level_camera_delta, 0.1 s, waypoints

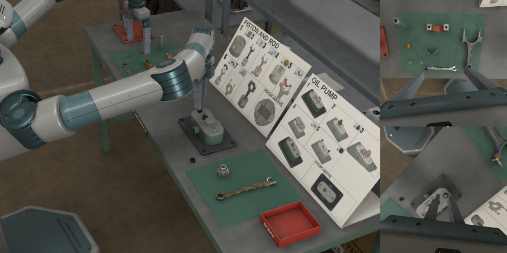R 58 1057 1501, 0 100 -1, 44 0 90, 26. L -187 1005 1837, 0 100 0, 55 0 -83, 128. Base. Camera 1958, 1 61 79, 100 -2 0

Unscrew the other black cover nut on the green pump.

R501500507500518499500 L501500500500500500500 B500500500
